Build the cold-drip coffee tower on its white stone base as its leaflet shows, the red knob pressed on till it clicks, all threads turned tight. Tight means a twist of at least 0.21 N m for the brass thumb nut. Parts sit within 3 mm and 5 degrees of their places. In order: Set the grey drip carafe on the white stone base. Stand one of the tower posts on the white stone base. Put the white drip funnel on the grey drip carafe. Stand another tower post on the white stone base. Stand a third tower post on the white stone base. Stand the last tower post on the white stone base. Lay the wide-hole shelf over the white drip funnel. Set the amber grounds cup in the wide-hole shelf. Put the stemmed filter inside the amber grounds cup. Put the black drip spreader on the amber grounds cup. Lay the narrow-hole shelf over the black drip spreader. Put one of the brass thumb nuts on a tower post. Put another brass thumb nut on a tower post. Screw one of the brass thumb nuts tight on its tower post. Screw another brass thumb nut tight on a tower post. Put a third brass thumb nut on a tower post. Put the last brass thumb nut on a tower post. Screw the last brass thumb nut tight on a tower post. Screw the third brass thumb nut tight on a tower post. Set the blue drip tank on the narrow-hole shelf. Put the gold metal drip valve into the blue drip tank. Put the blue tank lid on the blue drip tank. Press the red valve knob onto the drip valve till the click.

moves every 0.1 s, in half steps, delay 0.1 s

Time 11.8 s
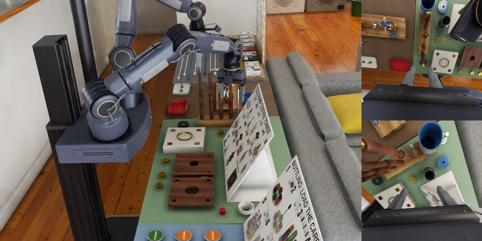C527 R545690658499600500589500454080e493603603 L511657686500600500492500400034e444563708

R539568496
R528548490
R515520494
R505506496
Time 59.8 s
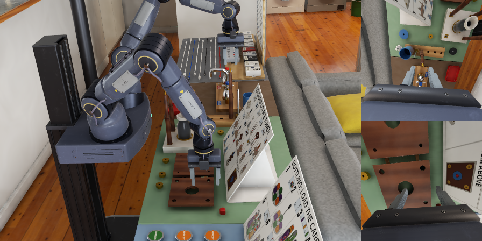C527 R508719552500600500600500492075e475590537 L546657683499600500400499508034e475577711

R498500499 L498502499
R498510499 L499514497
R499522497 L499528493
R499530497 L498544495
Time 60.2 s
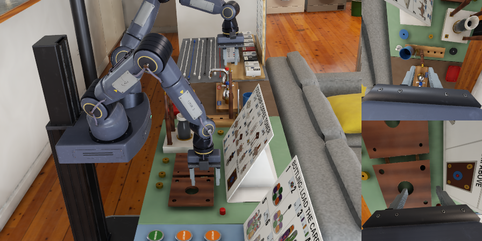C527 R508719552500600500600500492075e475591537 L546658683500600500400500508034e476578711

R499530497 L497556496
R498526499 L497566501
R498522499 L497570501
R497514501 L497560501
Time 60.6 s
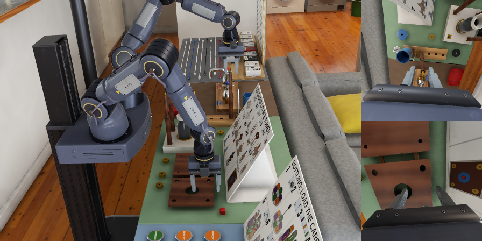C527 R508725552500600500600500492075e479595537 L546669682500600500400500508034e479581711

L497542501
L497520501
hold
hold
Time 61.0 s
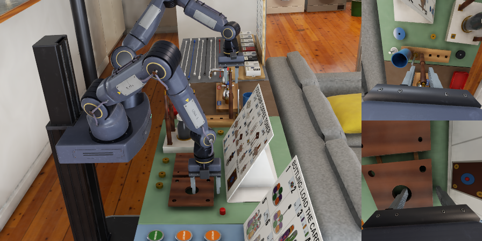C527 R508727552500600500600500492075e480596537 L546679682500600500400500508034e483584711

R498500499500500500468 L498498499498500499466
hold
L499498502500500500500
R499498502
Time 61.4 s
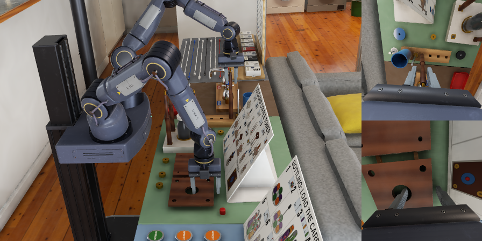C527 R508727552500600500600500492075e480597537 L546679682500600500400500508020e483584711

hold
L498498499
hold
hold
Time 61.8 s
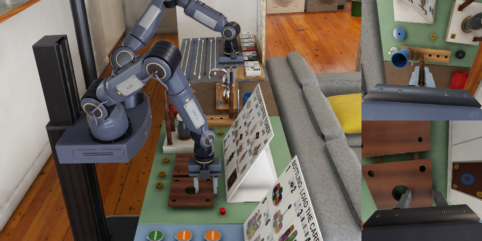C527 R508727552500600500600500492053e480597537 L546679682499600500400499508012e483584711

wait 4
R496500498
hold
hold
R498500499
hold
L500496500
L500480500
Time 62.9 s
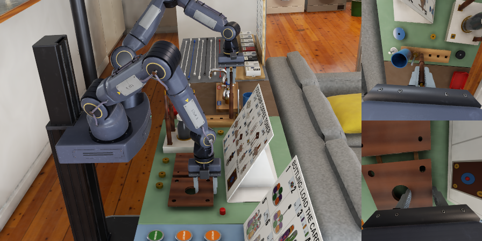C527 R508727552500600500600500492053e480597537 L546679682499600500400499508012e483584711

L498464499
L496458498
L492464493
L479472479
